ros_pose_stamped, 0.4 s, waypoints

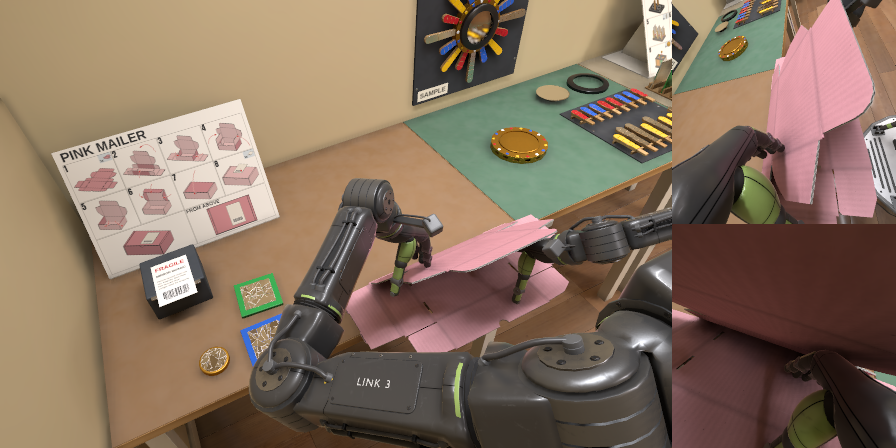R 396 -58 20, 5 43 -90, 100 1 7, 96, tips 15 -12 123, 21 106 124, 4 106 125, -12 109 121, -28 104 102. L 426 137 111, -25 11 -96, -44 87 21, 96, tips 15 12 123, 20 -99 126, 4 -107 126, -12 -107 122, -28 -105 102. Base. Camera -31 450 786, 67 -25 -70, -42 -91 -8
right_pose: {position: {x: 0.3964, y: -0.0577, z: 0.0196}, orientation: {x: -0.680, y: -0.699, z: -0.178, w: 0.135}}
right_gripper: {position: 0.0960}
right_thumb: {thumb_x: 0.0148, thumb_y: -0.0119, thumb_z: 0.1231}
right_index: {index_x: 0.0210, index_y: 0.1057, index_z: 0.1242}
right_middle: {middle_x: 0.0038, middle_y: 0.1065, middle_z: 0.1251}
right_ring: {ring_x: -0.0124, ring_y: 0.1086, ring_z: 0.1210}
right_little: {little_x: -0.0281, little_y: 0.1044, little_z: 0.1022}
left_pose: {position: {x: 0.4259, y: 0.1369, z: 0.1112}, orientation: {x: 0.240, y: -0.961, z: -0.084, w: 0.110}}
left_gripper: {position: 0.0960}
left_thumb: {thumb_x: 0.0152, thumb_y: 0.0125, thumb_z: 0.1229}
left_index: {index_x: 0.0199, index_y: -0.0994, index_z: 0.1258}
left_middle: {middle_x: 0.0040, middle_y: -0.1066, middle_z: 0.1256}
left_ring: {ring_x: -0.0125, ring_y: -0.1065, ring_z: 0.1219}
left_little: {little_x: -0.0284, little_y: -0.1046, little_z: 0.1021}
base: {forward: 0.0000, left: 0.0000, turn_left: 0.000}

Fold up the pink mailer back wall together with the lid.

right_pose: {position: {x: 0.3940, y: -0.0578, z: 0.0109}, orientation: {x: -0.683, y: -0.695, z: -0.164, w: 0.154}}
right_thumb: {thumb_x: 0.0146, thumb_y: -0.0119, thumb_z: 0.1231}
right_index: {index_x: 0.0211, index_y: 0.1056, index_z: 0.1242}
right_middle: {middle_x: 0.0037, middle_y: 0.1065, middle_z: 0.1250}
right_ring: {ring_x: -0.0164, ring_y: 0.0948, ring_z: 0.1239}
left_pose: {position: {x: 0.4421, y: 0.1397, z: 0.0670}, orientation: {x: 0.220, y: -0.968, z: -0.096, w: 0.081}}
left_thumb: {thumb_x: 0.0151, thumb_y: 0.0127, thumb_z: 0.1233}
left_index: {index_x: 0.0214, index_y: -0.0964, index_z: 0.1268}
left_middle: {middle_x: 0.0041, middle_y: -0.1067, middle_z: 0.1256}
left_ring: {ring_x: -0.0125, ring_y: -0.1067, ring_z: 0.1218}
left_little: {little_x: -0.0284, little_y: -0.1047, little_z: 0.1022}
base: {forward: 0.0000, left: 0.0001, turn_left: 0.000}
